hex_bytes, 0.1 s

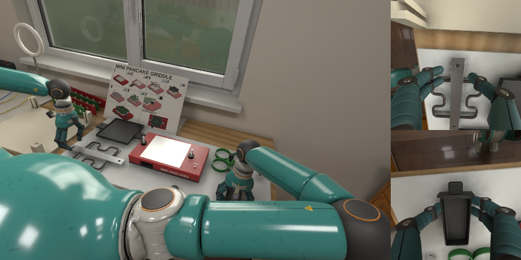R 195 600 449, 0 100 0, -95 0 30, 49, tips 0 -33 145, 12 33 146, -12 33 146. L -441 573 668, 0 100 -1, 28 1 96, 46, tips 0 32 146, 12 -31 146, -12 -31 146. Base. Camera 636, 6 56 82, 99 -11 0

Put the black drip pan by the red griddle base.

8218A8790800800800BA8800800800800800800800800800800800800800800800A36800800800800800800800800800800800800
